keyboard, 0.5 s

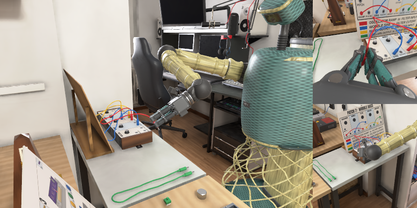R -4 354 859, -82 53 -19, -8 23 97, 10. Base. Camera 471, 0 31 95, 100 1 0

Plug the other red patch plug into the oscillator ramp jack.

> a17 r6 w35 i1 q9 j16 x10
